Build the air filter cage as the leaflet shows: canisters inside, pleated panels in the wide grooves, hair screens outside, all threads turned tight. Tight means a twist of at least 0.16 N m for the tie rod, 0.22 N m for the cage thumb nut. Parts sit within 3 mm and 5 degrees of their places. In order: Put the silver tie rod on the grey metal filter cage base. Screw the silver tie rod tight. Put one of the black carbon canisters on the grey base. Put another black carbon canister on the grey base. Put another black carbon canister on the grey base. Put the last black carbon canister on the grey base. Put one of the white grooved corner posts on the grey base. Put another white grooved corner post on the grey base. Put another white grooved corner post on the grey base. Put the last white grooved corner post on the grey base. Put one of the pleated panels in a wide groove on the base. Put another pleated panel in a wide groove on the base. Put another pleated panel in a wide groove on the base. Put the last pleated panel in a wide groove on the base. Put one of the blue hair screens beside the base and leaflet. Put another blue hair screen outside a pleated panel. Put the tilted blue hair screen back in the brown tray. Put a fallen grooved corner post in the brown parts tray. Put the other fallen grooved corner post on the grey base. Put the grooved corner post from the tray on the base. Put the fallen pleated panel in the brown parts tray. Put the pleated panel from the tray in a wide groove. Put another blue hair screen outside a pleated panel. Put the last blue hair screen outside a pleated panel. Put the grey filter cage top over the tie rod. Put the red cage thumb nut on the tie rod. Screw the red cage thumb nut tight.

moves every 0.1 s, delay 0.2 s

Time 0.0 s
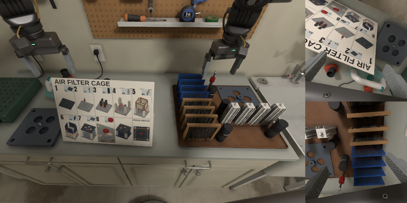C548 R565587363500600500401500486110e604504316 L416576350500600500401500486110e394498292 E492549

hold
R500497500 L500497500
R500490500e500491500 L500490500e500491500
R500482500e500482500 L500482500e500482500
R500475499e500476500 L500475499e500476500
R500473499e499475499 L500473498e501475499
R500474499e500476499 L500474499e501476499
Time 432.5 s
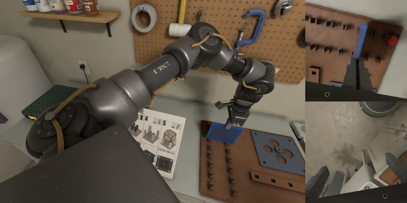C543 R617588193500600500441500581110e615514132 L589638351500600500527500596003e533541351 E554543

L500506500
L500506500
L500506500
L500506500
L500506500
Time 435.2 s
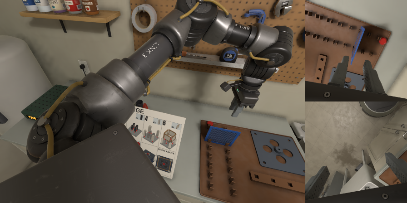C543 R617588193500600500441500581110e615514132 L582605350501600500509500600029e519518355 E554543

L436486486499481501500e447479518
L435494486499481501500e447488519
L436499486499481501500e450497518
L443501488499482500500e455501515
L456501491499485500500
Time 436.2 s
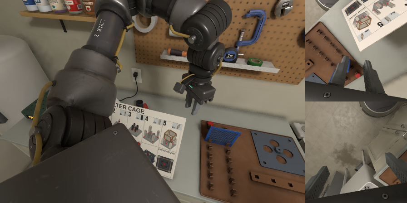C543 R617588193500600500441500581110e615514132 L536595340501600500458501591029e483509367 E554543

hold
B500500503
B500500511
B500500521
L499501501 B500500531
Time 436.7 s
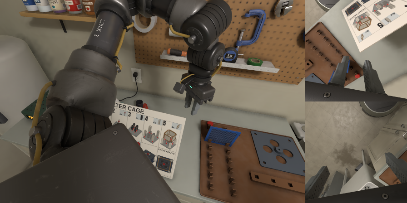C543 R617588193500600500441500581110e616514133 L536595340500600500458500591029e482509367 E554543

B500500541
R499499502 B500500549
R499499502 B500500557
L499499500 B500500563
R500500501 L499499500 B500500569
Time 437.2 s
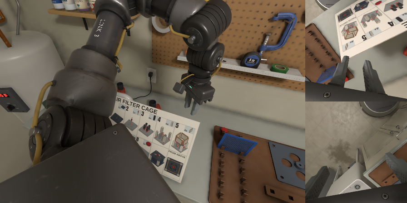C543 R617588193500600500441500581110e617514135 L535596340500600500458500591029e479509366 E554543

L499500500 B500500573
B500500578
B500500580
B500500580
B500500579
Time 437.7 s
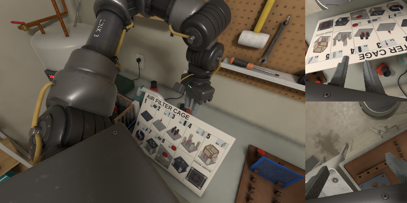C543 R617588193500600500441500581110e618513137 L535595340500600500458500591029e478509367 E554543

B500500578
B500500575
B500500571
B500500565
B500500559
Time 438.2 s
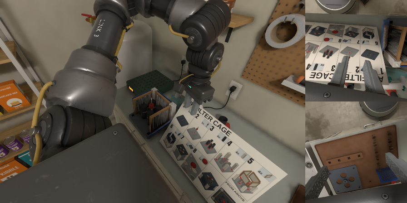C543 R617588193500600500441500581110e618513136 L535595340500600500458500591029e479509366 E554543

B500500552
B500500543
R500500498 B500500535
L501499499 B500500526
B500500515
